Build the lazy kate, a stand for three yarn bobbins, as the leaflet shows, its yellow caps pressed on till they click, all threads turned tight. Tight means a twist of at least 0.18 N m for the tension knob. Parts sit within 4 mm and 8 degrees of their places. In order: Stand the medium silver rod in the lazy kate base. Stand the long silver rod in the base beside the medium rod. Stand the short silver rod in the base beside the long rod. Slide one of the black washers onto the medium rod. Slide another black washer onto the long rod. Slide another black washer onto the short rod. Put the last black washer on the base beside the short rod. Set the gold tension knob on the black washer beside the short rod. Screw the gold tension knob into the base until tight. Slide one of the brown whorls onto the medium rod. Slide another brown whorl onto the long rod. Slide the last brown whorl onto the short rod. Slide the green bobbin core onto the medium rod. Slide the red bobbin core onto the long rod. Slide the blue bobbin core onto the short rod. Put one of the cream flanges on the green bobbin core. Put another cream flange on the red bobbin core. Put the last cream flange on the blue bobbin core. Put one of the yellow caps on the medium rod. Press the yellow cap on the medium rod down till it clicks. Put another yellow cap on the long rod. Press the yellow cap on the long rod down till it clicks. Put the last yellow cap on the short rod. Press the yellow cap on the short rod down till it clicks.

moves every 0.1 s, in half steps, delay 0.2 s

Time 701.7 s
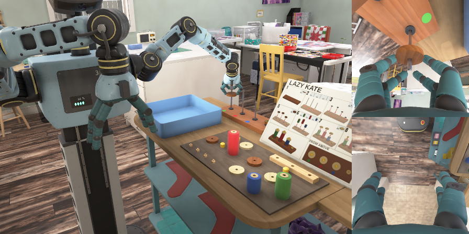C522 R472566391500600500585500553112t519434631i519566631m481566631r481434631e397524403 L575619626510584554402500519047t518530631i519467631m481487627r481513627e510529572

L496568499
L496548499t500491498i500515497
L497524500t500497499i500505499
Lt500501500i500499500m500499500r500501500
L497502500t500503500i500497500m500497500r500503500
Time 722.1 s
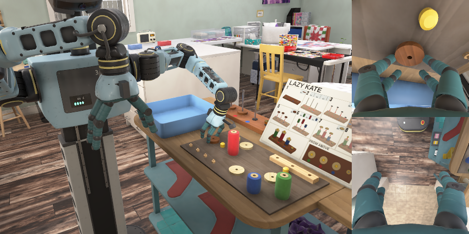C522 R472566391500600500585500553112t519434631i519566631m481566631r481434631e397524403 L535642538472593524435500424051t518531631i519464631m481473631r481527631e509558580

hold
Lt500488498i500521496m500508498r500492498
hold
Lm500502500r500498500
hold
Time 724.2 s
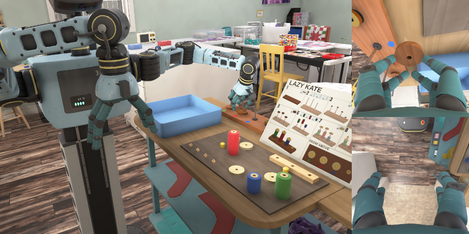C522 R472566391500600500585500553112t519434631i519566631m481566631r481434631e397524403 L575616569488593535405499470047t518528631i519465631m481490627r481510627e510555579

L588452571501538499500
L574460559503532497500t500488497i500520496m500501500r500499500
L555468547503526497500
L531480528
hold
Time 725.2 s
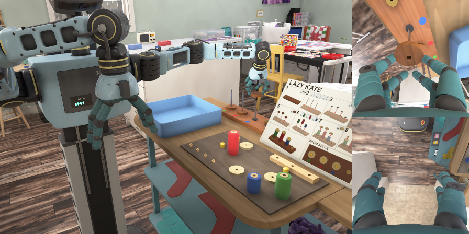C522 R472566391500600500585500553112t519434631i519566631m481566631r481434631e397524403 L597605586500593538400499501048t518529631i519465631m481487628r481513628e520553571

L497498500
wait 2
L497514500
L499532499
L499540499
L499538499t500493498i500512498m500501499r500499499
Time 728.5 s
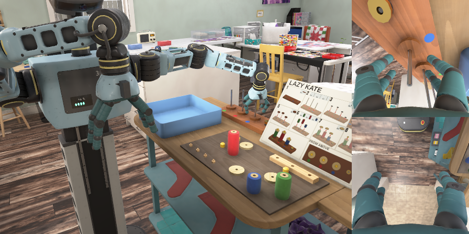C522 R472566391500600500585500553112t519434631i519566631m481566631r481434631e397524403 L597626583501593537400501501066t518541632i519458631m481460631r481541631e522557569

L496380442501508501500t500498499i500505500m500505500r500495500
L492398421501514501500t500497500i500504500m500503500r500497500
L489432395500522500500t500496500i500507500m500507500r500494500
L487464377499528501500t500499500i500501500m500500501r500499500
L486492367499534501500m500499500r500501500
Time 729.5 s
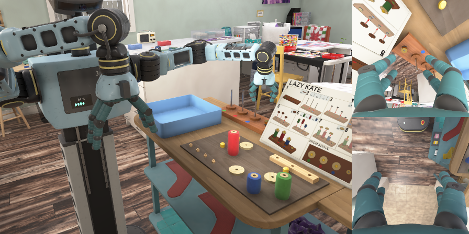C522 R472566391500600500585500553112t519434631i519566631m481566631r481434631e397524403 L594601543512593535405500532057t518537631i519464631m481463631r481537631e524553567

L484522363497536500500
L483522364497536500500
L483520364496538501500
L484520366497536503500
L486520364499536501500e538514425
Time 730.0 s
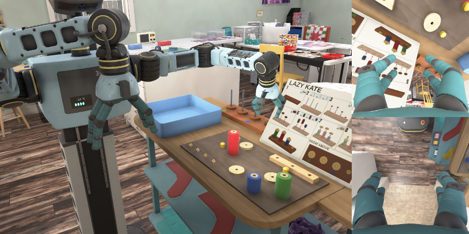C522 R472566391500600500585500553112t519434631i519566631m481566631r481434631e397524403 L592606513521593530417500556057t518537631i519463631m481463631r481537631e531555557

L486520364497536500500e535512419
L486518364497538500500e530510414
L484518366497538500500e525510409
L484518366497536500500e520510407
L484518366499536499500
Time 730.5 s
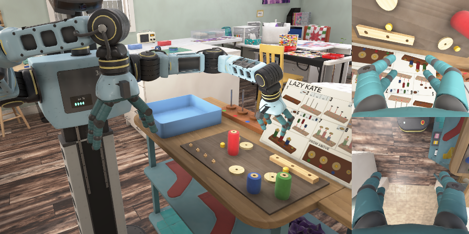C522 R472566391500600500585500553112t519434631i519566631m481566631r481434631e397524403 L590611483527594523436500577058t518537631i519463631m481463631r481537631e539558541

L484518366499536499500
L483518364497536500500
L484518366497536500500
L484518371497536500500
L486514393499530499500
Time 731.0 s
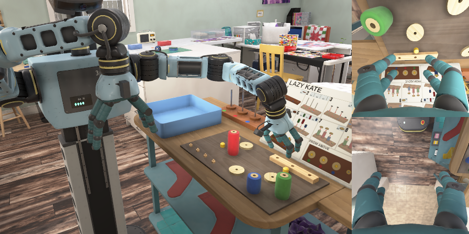C522 R472566391500600500585500553112t519434631i519566631m481566631r481434631e397524403 L587615454531594515458499591058t518537631i519463631m481463631r481537631e542561519

L489510418499524499500
L492506452
hold
hold
hold
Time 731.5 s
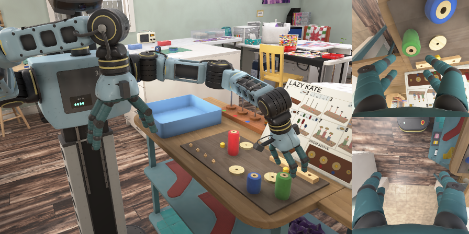C522 R472566391500600500585500553112t519434631i519566631m481566631r481434631e397524403 L585618434533594509475499597058t518537631i519463631m481463631r481537631e539563502

hold
hold
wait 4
L499516504
L497536508
L496550507e497514497
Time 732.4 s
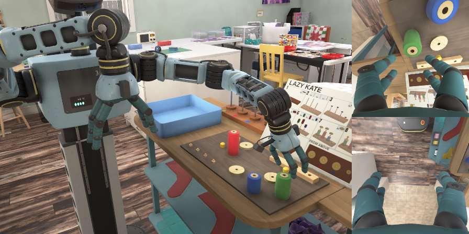C522 R472566391500600500585500553112t519434631i519566631m481566631r481434631e397524403 L585618434533594508475500597058t518537631i519463631m481463631r481537631e539563501

L496550504
L497534503
L496518501
hold
Lt500494500i500506500m500506500r500494500
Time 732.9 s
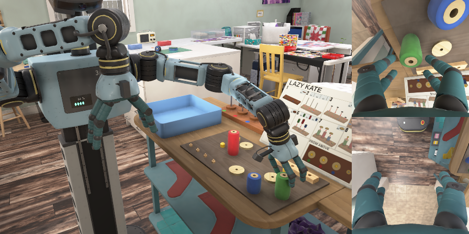C522 R472566391500600500585500553112t519434631i519566631m481566631r481434631e397524403 L585628435533594509475500597058t518537631i519463631m481463631r481537631e538566501

Lt500488500i500512500m500512500r500488500
Lt500488500i500512500m500512500r500488500
Lt500488500i500512500m500512500r500488500
Lt500499499i500503499m500502499r500498499
Lt500496498i500510497m500506498r500494498
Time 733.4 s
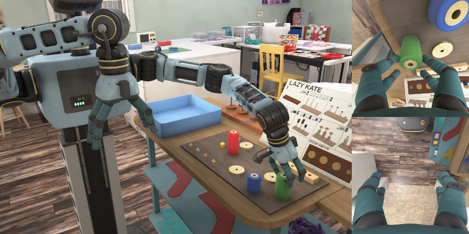C522 R472566391500600500585500553112t519434631i519566631m481566631r481434631e397524403 L585628435533594508475500597040t518528631i519472631m481472631r481528631e538566501

Lt500492497i500516495m500510496r500490496
Lt500490497m500511496r500489496
Lt500487497i500518495m500510497r500490497
hold
hold
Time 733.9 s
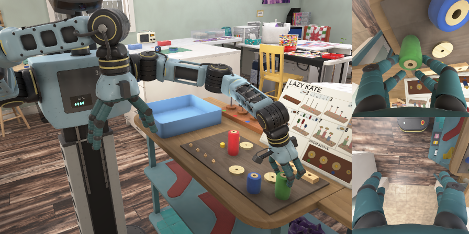C522 R472566391500600500585500553112t519434631i519566631m481566631r481434631e397524403 L585628435533594508475500597037t518527630i519473631m481484628r481516628e538566501

Lm500501500
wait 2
L497474508
L496454521500496500500
L494448557500490500500
L493456595500482500500
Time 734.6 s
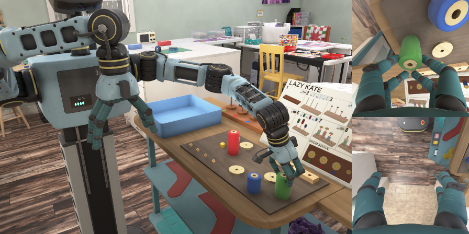C522 R472566391500600500585500553112t519434631i519566631m481566631r481434631e397524403 L585628435533594508475500597037t518526630i519473631m481489627r481510626e538566502

L493464623500478500500
L491470636501476501500
L491472639501474501500
L491474639501474501500
L490474637501474501500
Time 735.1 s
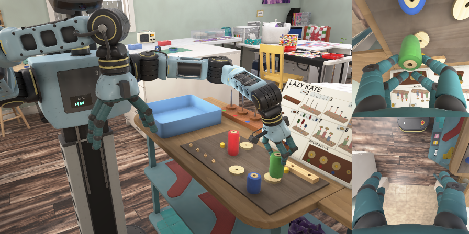C522 R472566391500600500585500553112t519434631i519566631m481566631r481434631e397524403 L584618454533594511465501594037t518526630i519473631m481489627r481510626e542562521

L490474637501474501500
L490474640501474501500
L490474640501474501500
L490474640503474503500
L490472637503474503500e450482589
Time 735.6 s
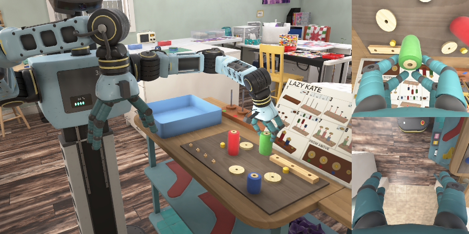C522 R472566391500600500585500553112t519434631i519566631m481566631r481434631e397524403 L583613483530594517448501585037t518526630i519473631m481489627r481510626e537558545

L490472637501474501500e445486581
L490474637501474501500e441492576
L490474640501474501500e434494575
L489474639501474501500
L489474639501474501500
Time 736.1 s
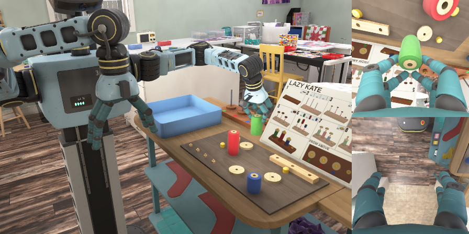C522 R472566391500600500585500553112t519434631i519566631m481566631r481434631e397524403 L581608512526594522433501574037t518526630i519473631m481489627r481510626e526554565

L489474639503474500500
L490472637501474499500
L489472636501474499500
L489472636500474500500e442496533
L490474637501474501500e448502527
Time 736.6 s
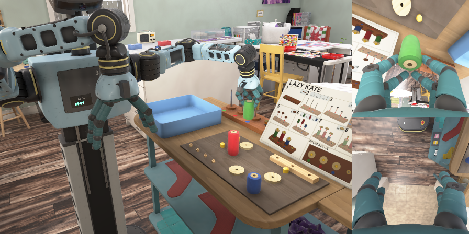C522 R472566391500600500585500553112t519434631i519566631m481566631r481434631e397524403 L580603542521594527420500560037t518526630i519473631m481489627r481510626e511552578

L490474637501474501500
L489474636503474500500
L489472636503474500500
L489472636501476499500
L489472636501476499500
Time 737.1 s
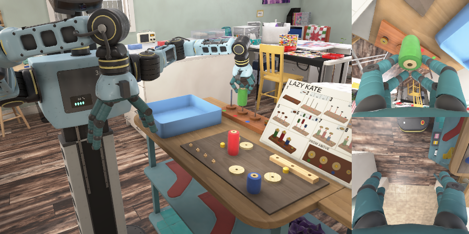C522 R472566391500600500585500553112t519434631i519566631m481566631r481434631e397524403 L578597572515594530410500544037t518526630i519473631m481489627r481510626e499551584

L489472636501474499500
L490472637503474500500
L490472637503474500500
L490474634501476499500
L490478626501478499500
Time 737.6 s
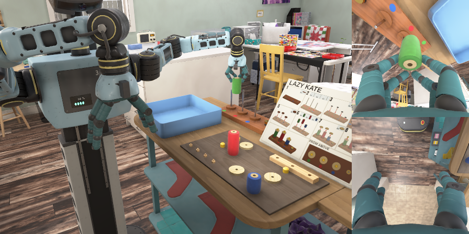C522 R472566391500600500585500553112t519434631i519566631m481566631r481434631e397524403 L576592601509594532404500526037t518526630i519473631m481489627r481510626e495549586

L490500598501482499500
L493520564503488500500
L496522533
hold
hold
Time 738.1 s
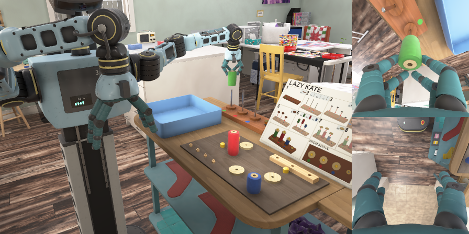C522 R472566391500600500585500553112t519434631i519566631m481566631r481434631e397524403 L575590625504594533401500512037t518526630i519473631m481489627r481510626e500548583

L499498499501500499500
hold
L497500500
hold
hold
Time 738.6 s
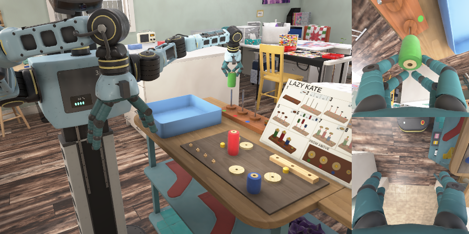C522 R472566391500600500585500553112t519434631i519566631m481566631r481434631e397524403 L575592627504594534401500511037t518526630i519473631m481489627r481510626e501549583

hold
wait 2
L499506499
L500514497
L500520497
L499522499
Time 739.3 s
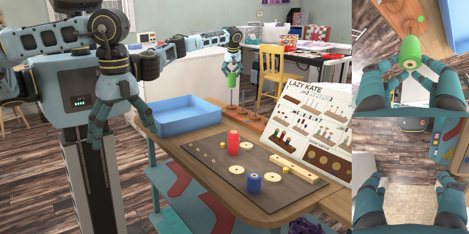C522 R472566391500600500585500553112t519434631i519566631m481566631r481434631e397524403 L575593627504594534401500511037t518526630i519473631m481489627r481510626e501549583

L497532500
L497544500
L497564500
L497582500
L497588500
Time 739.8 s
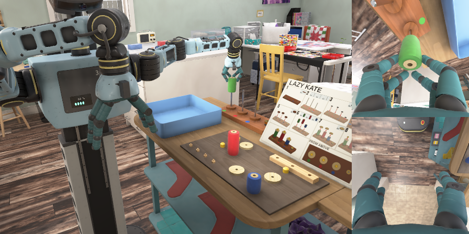C522 R472566391500600500585500553112t519434631i519566631m481566631r481434631e397524403 L575600626504594534401500511037t518526630i519473631m481489627r481510626e500551584

L497584500
L497564500
L496546499t500492498i500515496
L496524499t500497500i500505499
Lt500501500i500499500m500499500r500501500
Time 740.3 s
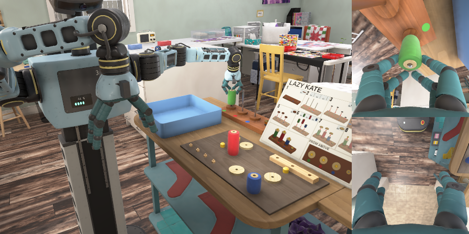C522 R472566391500600500585500553112t519434631i519566631m481566631r481434631e397524403 L576618626503594534401500510037t518526630i519473631m481489627r481510626e501558584

Lt500503500i500497500m500497500r500503500
Lt500505500i500495500m500494501r500506501
Lt500511500i500489500m500481503r500519503
Lt500508500i500494500m500481504r500520504
Lt500502500m500484503r500517503
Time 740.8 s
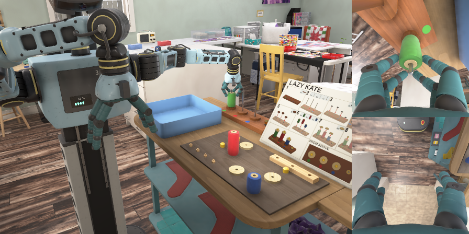C522 R472566391500600500585500553112t519434631i519566631m481566631r481434631e397524403 L575620626504594534401500511046t518531631i519469631m481485627r481514627e501559584

Li500501500m500490501
Lr500505501
Lm500497500r500503500
Lr500502500
hold
hold
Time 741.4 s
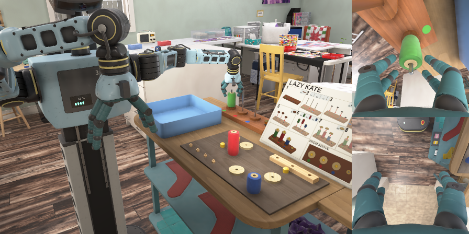C522 R472566391500600500585500553112t519434631i519566631m481566631r481434631e397524403 L575620626504594534401500511055t518535631i519464631m481465631r481535631e501559584

L496474499
L496448493m500500501r500499500
L492422469497500500500t500496500i500506500m500506500r500494500
L486414441494500500500t500497500i500503500m500503500r500497500
L482432405492500500500t500496499i500507499m500507499r500494499e469482511
Re503498503 L479462383490498501500t500499500i500501500m500499500r500501500e470496510
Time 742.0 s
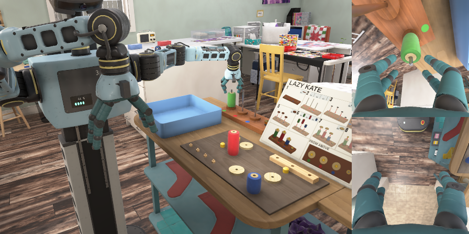C522 R472566391500600500585500553112t519434631i519566631m481566631r481434631e397524403 L575613625504594534401500511053t518534631i519466631m481466631r481534631e499556584

L476490368489498503500i500499500m500499500r500501500e475510508
L476504363487500504500e480510506
L475512361486500503500i500499500
L476512360486500503500
L473512360486498503500
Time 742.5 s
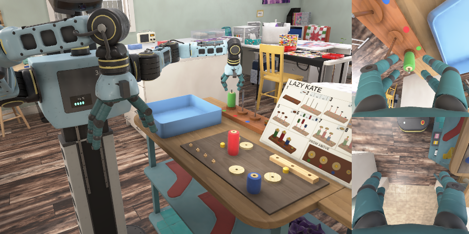C522 R472566391500600500585500553112t519434631i519566631m481566631r481434631e397523403 L571605600503596528401501510047t518532631i519468631m481469631r481532631e493555587

L475512359486500503500
L473514360486500503500
L476514360486500503500e530518490
L476514360486500503500
L475514359486498503500
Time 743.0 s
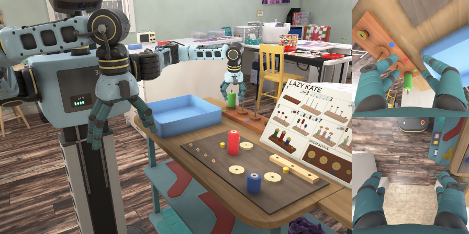C522 R472566391500600500585500553112t519434631i519566631m481566631r481434631e397523403 L566608570502598520401500510047t518532631i519468631m481468631r481532631e493556587

L475512359484500501500
L473512360484500501500
L473512360484500501500e558510470
L473512360487500501500e565512463
L475512361487500501500
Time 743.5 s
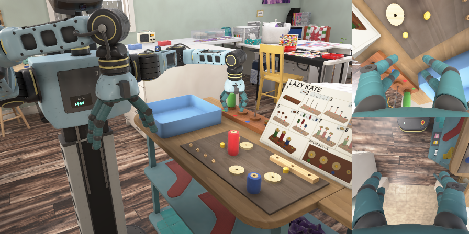C522 R472566391500600500585500553112t519434631i519566631m481566631r481434631e397524403 L562611540501599511401500510047t518532631i519468631m481468631r481532631e502559583

L477512367487500501500
L479510385487500501500
L482508411
L486504446
L492500475494500500500
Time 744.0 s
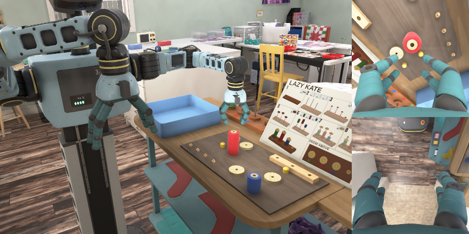C522 R472566391500600500585500553112t519434631i519566631m481566631r481434631e397523403 L557614511500600503401500510047t518532631i519468631m481468631r481532631e516559575

hold
hold
hold
hold
hold
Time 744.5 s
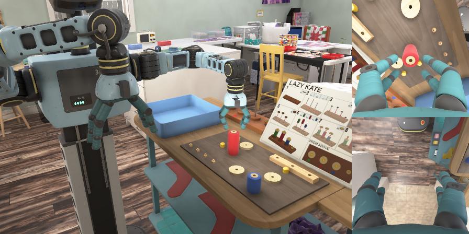C522 R472566391500600500585500553112t519434631i519566631m481566631r481434631e397523403 L556614505500600500401500510047t518532631i519468631m481468631r481532631e519559572

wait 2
L499520501
L497540500
L497554500
L497554500e506504494
L499538501
